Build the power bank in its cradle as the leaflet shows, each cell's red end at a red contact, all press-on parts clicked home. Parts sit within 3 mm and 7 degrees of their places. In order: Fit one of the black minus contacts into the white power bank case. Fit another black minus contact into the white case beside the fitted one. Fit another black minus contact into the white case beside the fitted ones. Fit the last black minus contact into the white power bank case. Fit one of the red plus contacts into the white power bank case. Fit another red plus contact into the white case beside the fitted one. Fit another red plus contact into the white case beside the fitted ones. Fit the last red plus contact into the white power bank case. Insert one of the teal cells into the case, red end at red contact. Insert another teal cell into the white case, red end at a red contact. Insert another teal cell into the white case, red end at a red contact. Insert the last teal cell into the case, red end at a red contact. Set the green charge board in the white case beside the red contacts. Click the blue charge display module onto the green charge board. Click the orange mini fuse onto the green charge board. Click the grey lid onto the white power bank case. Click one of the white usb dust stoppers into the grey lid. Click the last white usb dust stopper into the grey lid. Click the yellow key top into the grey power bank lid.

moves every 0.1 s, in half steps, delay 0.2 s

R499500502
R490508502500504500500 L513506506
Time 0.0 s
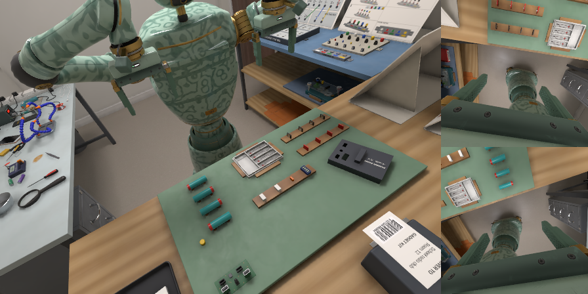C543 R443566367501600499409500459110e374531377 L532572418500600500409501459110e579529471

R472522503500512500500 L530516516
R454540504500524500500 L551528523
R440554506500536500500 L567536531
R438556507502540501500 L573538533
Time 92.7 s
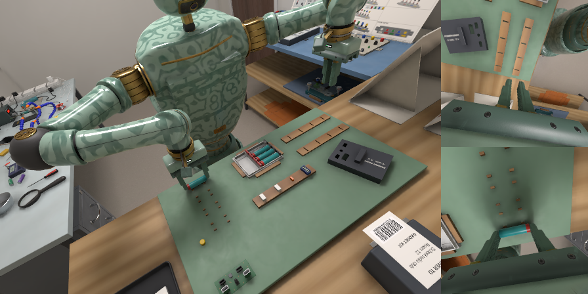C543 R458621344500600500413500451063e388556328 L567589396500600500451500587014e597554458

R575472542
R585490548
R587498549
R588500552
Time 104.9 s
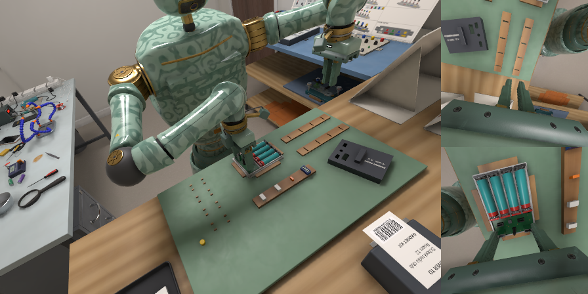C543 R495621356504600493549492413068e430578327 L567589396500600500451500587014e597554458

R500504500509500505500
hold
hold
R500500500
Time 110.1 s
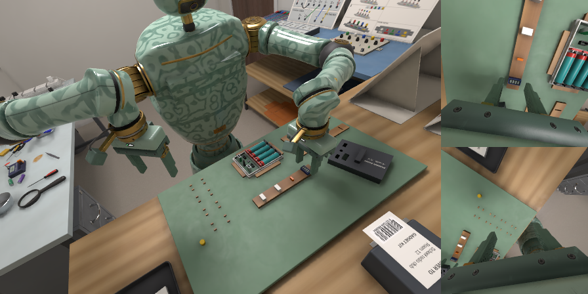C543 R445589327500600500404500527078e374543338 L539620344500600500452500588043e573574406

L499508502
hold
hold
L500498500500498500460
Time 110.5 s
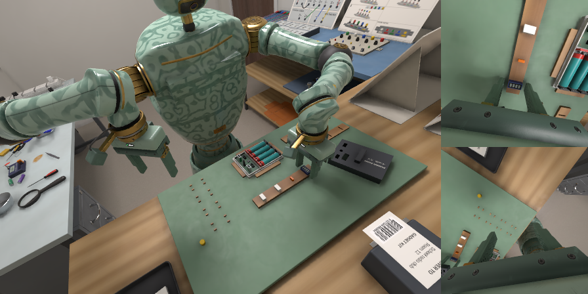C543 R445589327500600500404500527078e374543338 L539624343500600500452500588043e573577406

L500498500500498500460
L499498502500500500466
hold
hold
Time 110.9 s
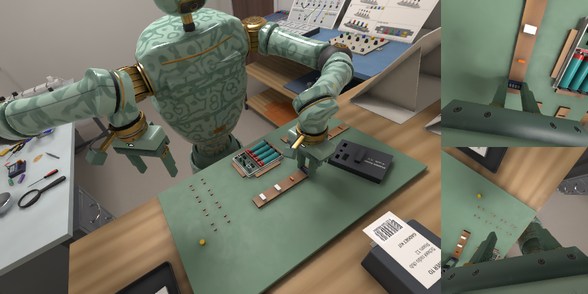C543 R445589327500600500404500527078e374543338 L539624344500600500451500587027e573577406

hold
L497472501
L489446503
L460440514
L429450524
L409470531
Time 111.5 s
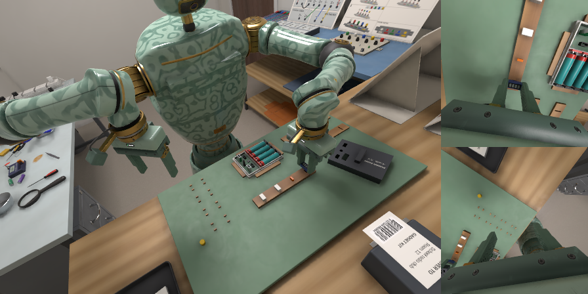C543 R445589327500600500404500527078e374543338 L538618344500600500451500587027e573572406

L401490533
L396500533
L399504532e457496466
L421520526500500500500e464514475
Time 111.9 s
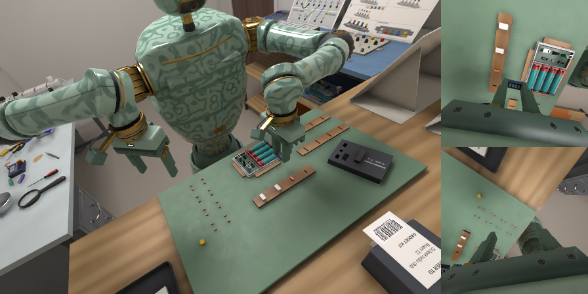C543 R445589327500600500404500527078e374543338 L520611349500600500451500587027e569565401

L448538519
L473538510
L491530504
L499516502
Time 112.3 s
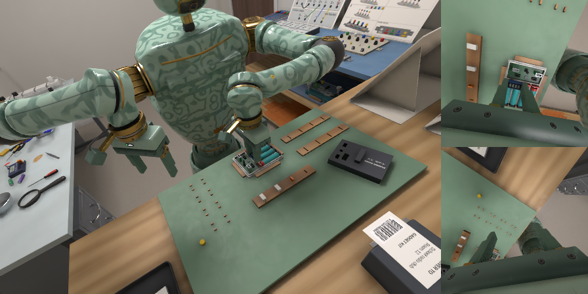C543 R445589327500600500404500527078e374543338 L503616355500600500451500587027e562567396

hold
hold
hold
hold
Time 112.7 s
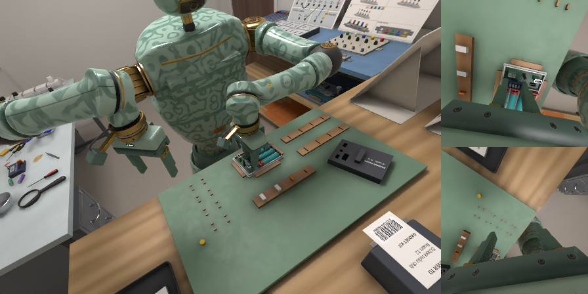C543 R445589327500600500404500527078e374543338 L502620355500600500451500587027e561570396

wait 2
L500500500
L500500500500502500500
L500504500
L502506501
L502508501
L500508500
L499510502
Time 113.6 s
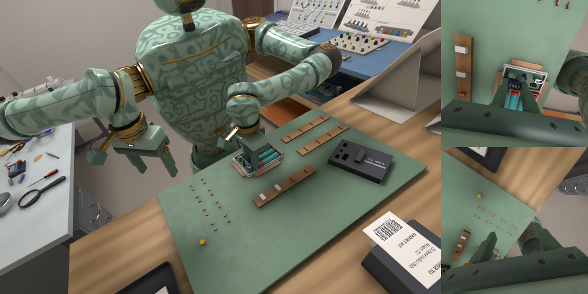C543 R445589327500600500404500527078e374543338 L502621355500600500452500588027e561571396

L499512502
L500514500
L500514500
L500516500
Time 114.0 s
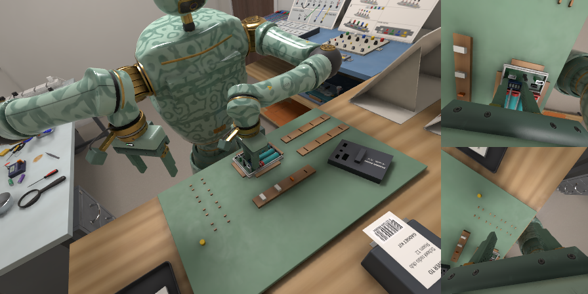C543 R445589327500600500404500527078e374543338 L502622355500600499452501588027e561572396

hold
hold
L499504502
L499500502502500501510
L499498502502500501508
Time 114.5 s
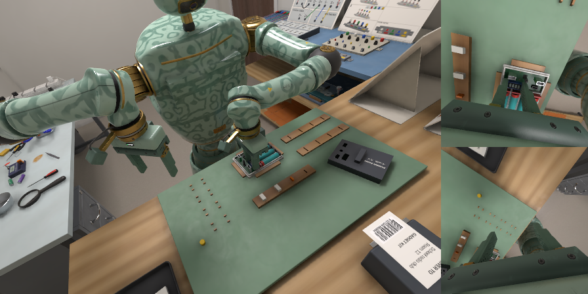C543 R445589328500600500404500527078e374543338 L502623355500600499452500588027e561572396

L500494500500500500500
L505472498
L514452492500500500495
L542456471
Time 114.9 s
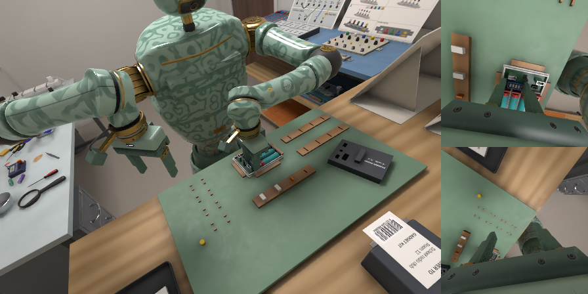C543 R445589327500600500404500527078e374543338 L502622355500600500452500588035e561572396

L571472453500500500496e518496513
L585488443
L585498443500498500500
L571510451
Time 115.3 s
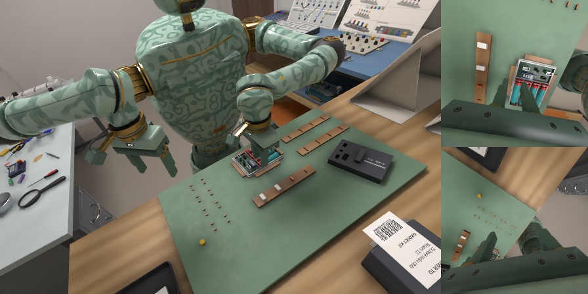C543 R445589327500600500404500527078e374543338 L511614349500600500452500588026e564567397

L555520464
L531524481
L511524493
L503516499
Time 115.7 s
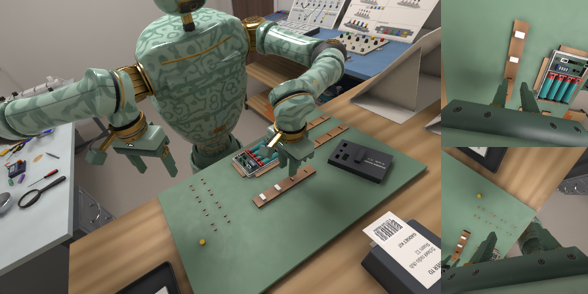C543 R445589327500600500404500527078e374543338 L526616338499600501451499587026e565570398

hold
L499500502
hold
hold
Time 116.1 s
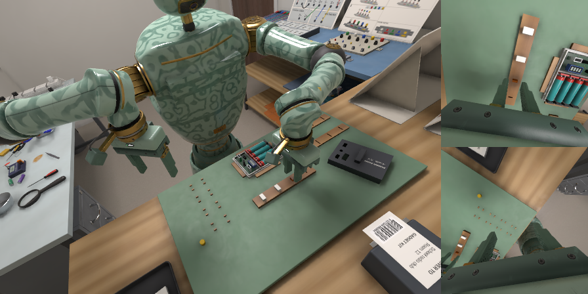C543 R445589327500600500404500527078e374543338 L528619337500600500451500587026e565572398

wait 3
L499508502
L500518500
L500520500
L499514502
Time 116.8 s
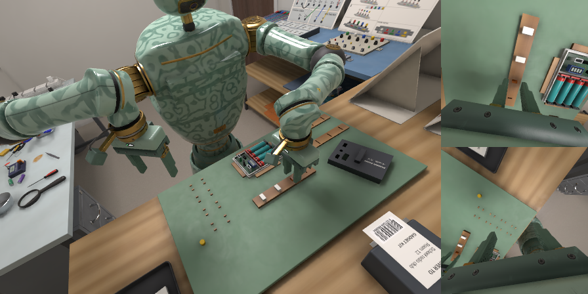C543 R445589327500600500404500527078e374543338 L528621338500600500451500587026e565573398

L499506502
hold
hold
L500498500500502500474
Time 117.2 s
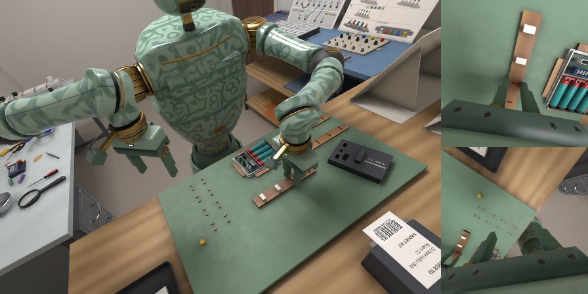C543 R445589327500600500404500527078e374543338 L528624337500600500451500587026e565575399

hold
hold
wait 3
L499478502
L494454506
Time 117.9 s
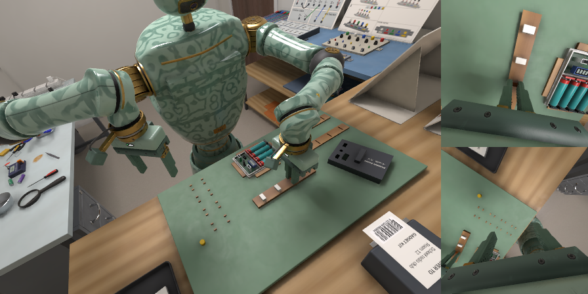C543 R445589327500600500404500527078e374543338 L528623337500600500452500588011e564575399

L478442522
L458446538
L441464552
L431486562e499486497
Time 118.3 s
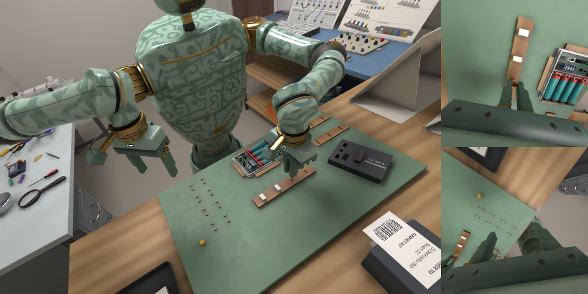C543 R445589327500600500404500527078e374543338 L526616339500600500452500588011e565570399

L423498567e494492494
L424500565e489488491
L427502564e484488488
L433510561e480496486
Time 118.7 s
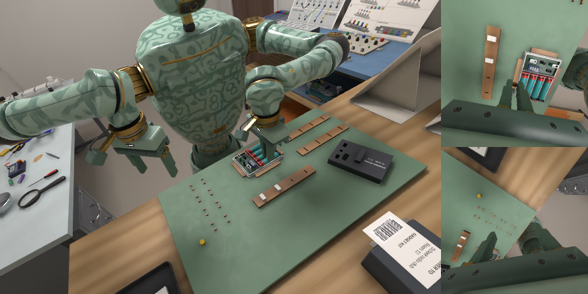C543 R445589327500600500404500527078e374543338 L512611351500600499452501588011e566565398

L449524545e484510488
L468538528e488524493
L486536513e495528497
L495524504500498500500e497522501
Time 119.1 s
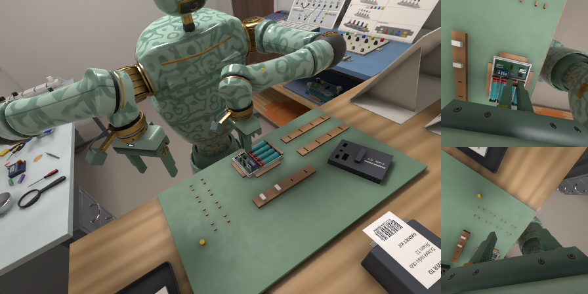C543 R445589327500600500404500527078e374543338 L498614363500600500452500588011e562564396

L499512502
hold
hold
hold
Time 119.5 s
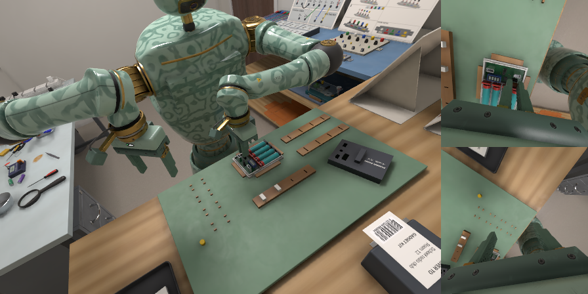C543 R445589327500600500404500527078e374543338 L497619365500600500451500587011e561568396

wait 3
L500502500
L500506500
L499508502
L499508502
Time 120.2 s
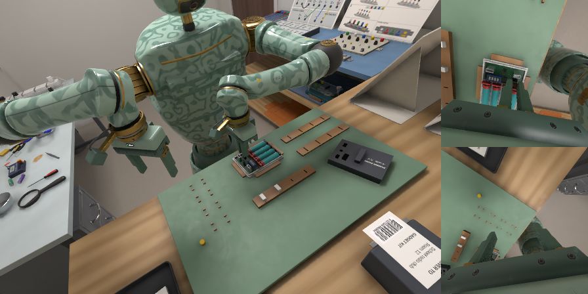C543 R445589327500600500404500527078e374543338 L497620365500600500451500587011e561569396

L499510502
L502512501
L502516501
L502516501
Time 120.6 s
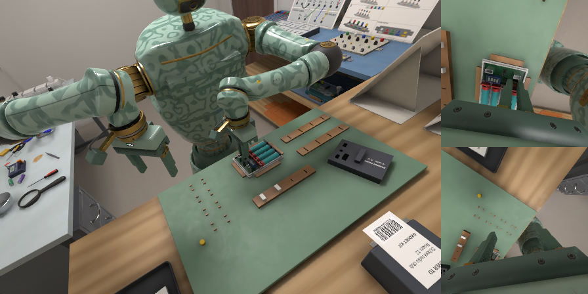C543 R445589327500600500404500527078e374543338 L497621365500600500451500587011e561570396

L500516500
hold
hold
hold
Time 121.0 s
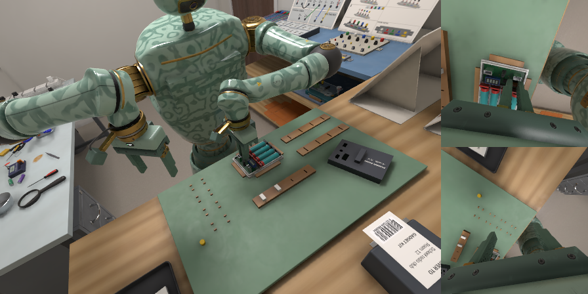C543 R445589328500600500404500527078e374543338 L497622365500600500451500587011e561571396

L502506501
L502500501500500500510
L502500501500500500508
hold
L499498502
L499494502
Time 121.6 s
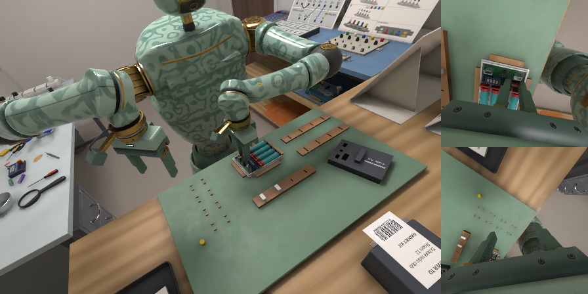C543 R445589327500600500404500527078e374543338 L497622365500600500451500587019e561571396

L502474501
L510454499
L536450493500498500500
L567458487500494500503
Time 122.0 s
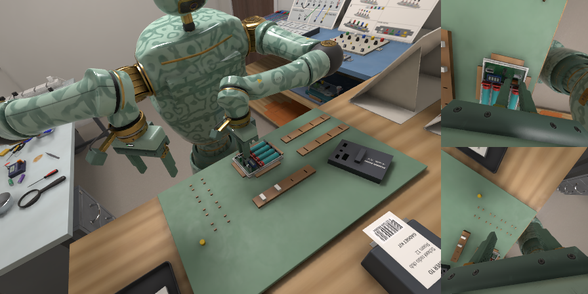C543 R445589327500600500404500527078e374543338 L497619365500600500451500587019e561569396

L589474481500492500500e552494538
L596490481500490500500
L599500480500488500500
L601500479500486500504
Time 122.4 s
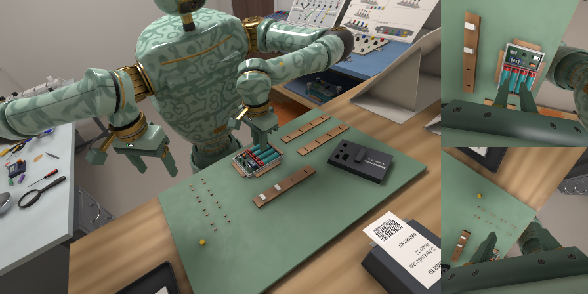C543 R445589327500600500404500527078e374543338 L512611361500600500448500585022e569563401

L600500481501486498500
L600500481501486498500
L599498480500486500500
L599498480498486499500
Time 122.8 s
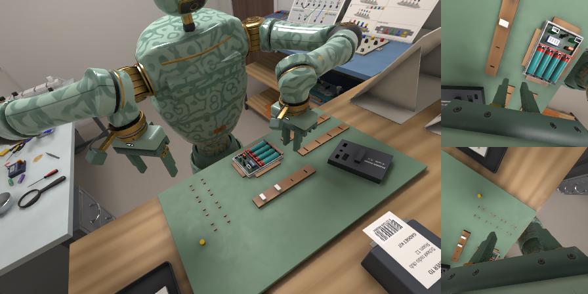C543 R445589327500600500404500527078e374543338 L534612357500600500439500580026e579565411

L599498480498486499500e517512523
L599500480499488497503
L596500481501490498500
L592500483500490500500
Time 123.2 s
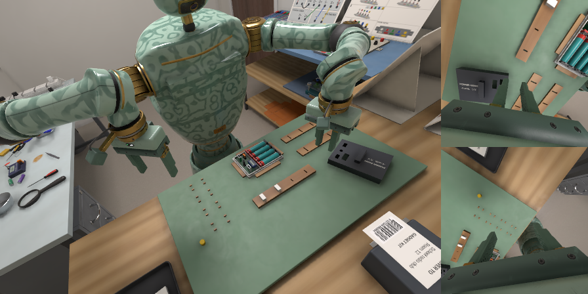C543 R445589327500600500404500527078e374543338 L556611352499600500431500573026e584566417

L574508487498492499500
L557516489
L529520493
L508520498498498499500
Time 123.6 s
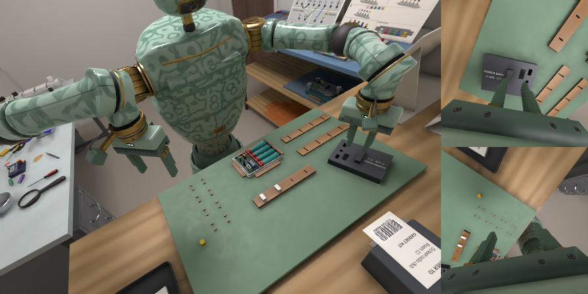C543 R445589327500600500404500527078e374543338 L574613349499600500427499568029e585568419

L500512500
hold
hold
hold
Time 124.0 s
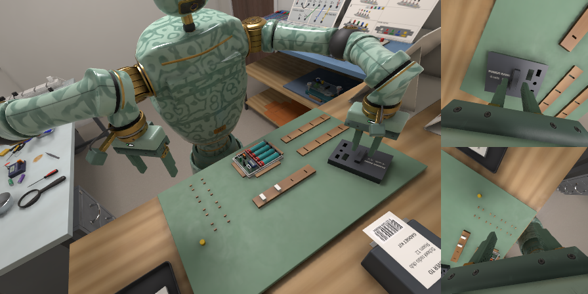C543 R445589327500600500404500527078e374543338 L576616348500600500426500568029e585571419

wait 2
L498512499
L498526499
L498526499
L498518499
L499508502
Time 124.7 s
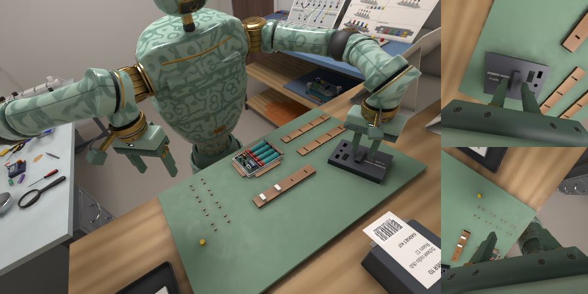C543 R445589327500600500404500527078e374543338 L576619348500600500426500568029e585572419

hold
hold
hold
L500498500500500500471
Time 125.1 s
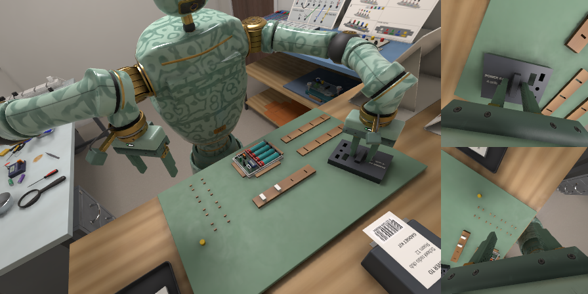C543 R445589327500600500404500527078e374543338 L576622348500600500426500568029e585574419

hold
hold
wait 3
L497476501
L492450502
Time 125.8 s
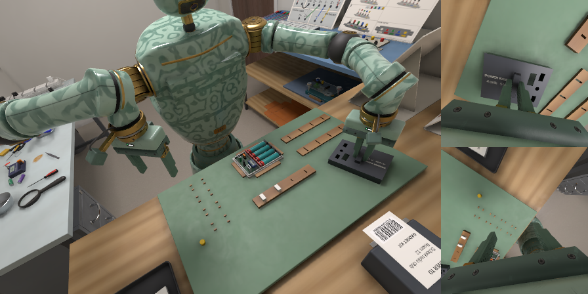C543 R445589327500600500404500527078e374543338 L576622348500600500426500568013e584574419

L474432506501490498500
L449432508500478500500
L423454509502466501500
L405480513502454501500
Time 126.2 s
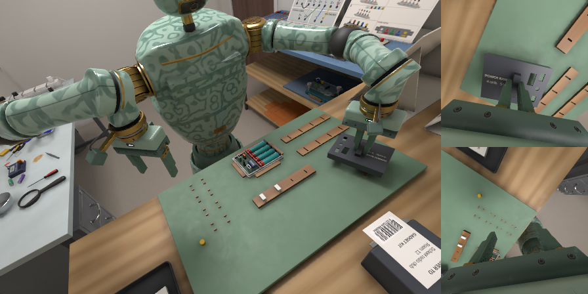C543 R445589327500600500404500527078e374543338 L574613348500600500424500565013e585568419

L398496514502446501500
L397498515501438503500
L396498517499434502500
L397498515500434500500
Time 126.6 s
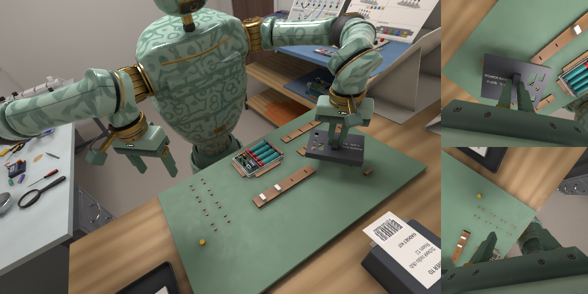C543 R445589327500600500404500527078e374543338 L555607351501600500408501538013e583560416

L395498514502436501500e465472464
L395500514501438503500e462470465
L400500515499446502500e458468465
L405500513499454502500
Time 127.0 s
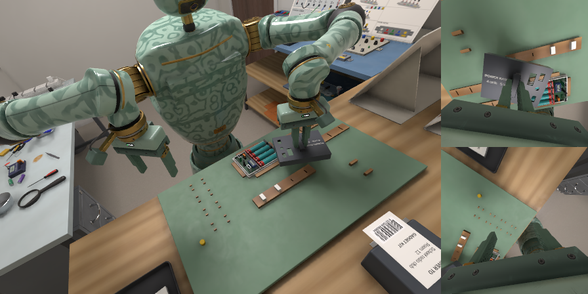C543 R445589327500600500404500527078e374543338 L533607354501600500400501490013e577553410

L422510511499464502500
L444520510499476502500
L469524506500488500500
L490520501500496500500
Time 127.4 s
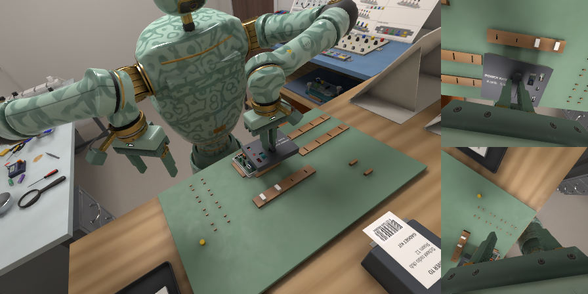C543 R445589327500600500404500527078e374543338 L514608356501600500410500457013e568547403

L497512501
hold
hold
hold
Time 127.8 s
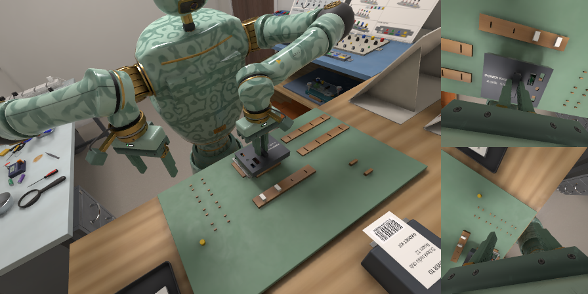C543 R445589327500600500404500527078e374543338 L510612357500600500413500451013e566548400

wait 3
L494498515
L486500529
L485510531
L486518524
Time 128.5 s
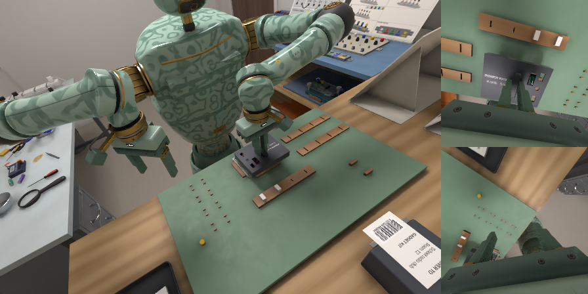C543 R445589327500600500404500527078e374543338 L509612358500600500413500452013e566548401

L492522514
L497520505
L499516502
L499510502
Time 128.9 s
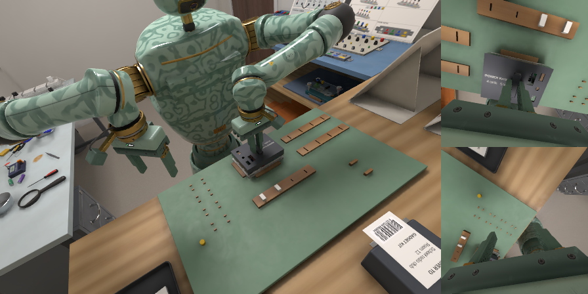C543 R445589327500600500404500527078e374543338 L507616363500600500413500452013e566549401

L499508502
L500510500
L502510501
L502510501
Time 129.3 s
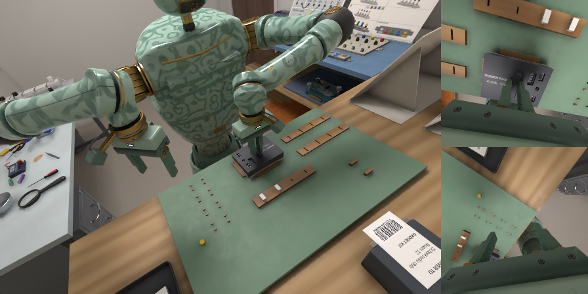C543 R445589327500600500404500527078e374543338 L506619363500600500413500452013e566551400

L502514501
L502518501
hold
L500518500
